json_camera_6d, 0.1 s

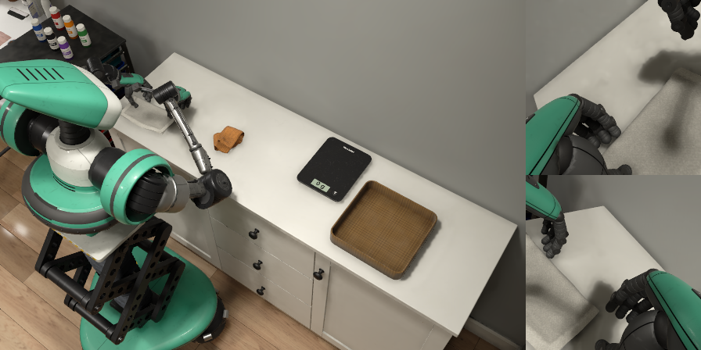R -309 -223 1946, -9 59 80, 22 -78 59, 34, tips 15 22 125, 21 71 125, 4 71 125, -12 72 121, -28 74 110. L -442 -269 2060, 14 69 71, -80 50 -33, 34, tips 15 -22 124, 21 -72 125, 4 -71 125, -13 -72 121, -28 -74 109. Base. Camera 2328, -5 -58 -82
{"right": {"position": [-0.309, -0.223, 1.946], "rotation": [-0.972, -0.231, 0.054, 0.217, -0.777, 0.591], "gripper": 0.034, "thumb": [0.015, 0.022, 0.125], "index": [0.021, 0.071, 0.125], "middle": [0.004, 0.071, 0.125], "ring": [-0.012, 0.072, 0.121], "little": [-0.028, 0.074, 0.110]}, "left": {"position": [-0.442, -0.269, 2.060], "rotation": [0.586, 0.520, -0.622, -0.798, 0.503, -0.332], "gripper": 0.034, "thumb": [0.015, -0.022, 0.124], "index": [0.021, -0.072, 0.125], "middle": [0.004, -0.071, 0.125], "ring": [-0.013, -0.072, 0.121], "little": [-0.028, -0.074, 0.109]}, "base": [0.000, 0.000, 0.000]}

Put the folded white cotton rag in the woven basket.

{"right": {"position": [-0.339, -0.238, 1.986], "rotation": [-0.979, -0.205, -0.007, 0.164, -0.799, 0.578], "gripper": 0.034, "thumb": [0.015, 0.022, 0.125], "index": [0.021, 0.071, 0.126], "middle": [0.004, 0.072, 0.125], "ring": [-0.012, 0.072, 0.121], "little": [-0.028, 0.074, 0.110]}, "left": {"position": [-0.442, -0.267, 2.063], "rotation": [0.586, 0.520, -0.622, -0.798, 0.503, -0.332], "gripper": 0.034, "thumb": [0.015, -0.022, 0.124], "index": [0.020, -0.071, 0.125], "middle": [0.004, -0.071, 0.125], "ring": [-0.013, -0.072, 0.122], "little": [-0.028, -0.074, 0.109]}, "base": [0.000, 0.000, 0.000]}
